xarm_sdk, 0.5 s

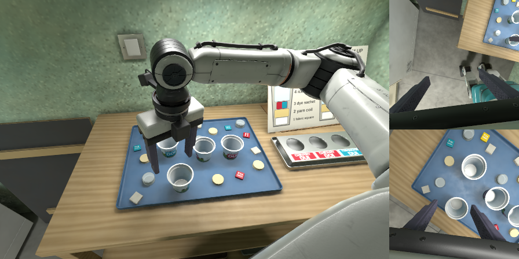R 419 -121 124, 8 5 -100, 11 -99 -4, 87. L 342 278 426, 0 0 -100, 0 -100 0, 128. Base. Head -28 43. Camera 143 -39 494, 65 -34 -68, -47 -88 0
right.set_servo_cartesian([419.2, -120.8, 123.8, -177.8, -5.1, 6.3])
right.set_gripper_position(576)
left.set_servo_cartesian([341.5, 278.3, 426.0, 180.0, -0.1, 0.1])
left.set_gripper_position(850)
base.move(0.0, 0.0, 0.0)
head.move(-28.0, 43.0)

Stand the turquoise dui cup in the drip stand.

right.set_servo_cartesian([400.4, -130.3, 119.2, -179.9, -0.1, 2.9])
left.set_servo_cartesian([341.6, 278.5, 425.9, 180.0, -0.1, 0.1])
